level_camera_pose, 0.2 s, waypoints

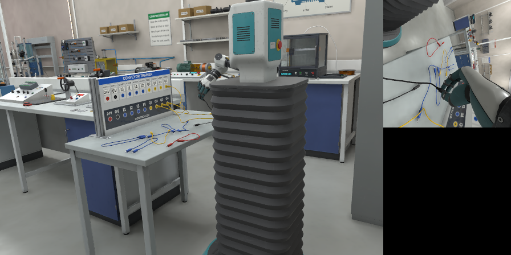R 44 298 1915, -49 84 23, -43 -1 -90, 3, tips 15 38 124, 24 56 125, 6 56 125, -10 43 56, -22 42 51. Base. Camera 1256, -1 25 97, 100 6 0
R511575729451584523457499410003t500500500i500500500m500500500r500500500l500500500 B500500500

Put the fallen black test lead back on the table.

R504585721460590516462500408000t503521491i497489495m499490495
